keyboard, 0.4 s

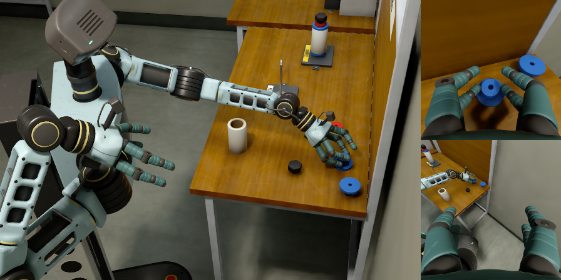R -166 709 731, 74 62 28, 43 -11 -90, 112, tips 19 -66 131, 19 66 131, -19 66 131, -19 -66 131. L 310 1113 1105, 73 51 -45, -53 0 -85, 35, tips 19 25 131, 19 -26 131, -19 -26 131, -19 26 131. Base. Camera 1156, -5 68 73, 100 7 0

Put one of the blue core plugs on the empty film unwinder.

L> x35 thumb 0 -13 -6 index 0 21 -10 middle 0 22 -9 ring 0 -22 -9
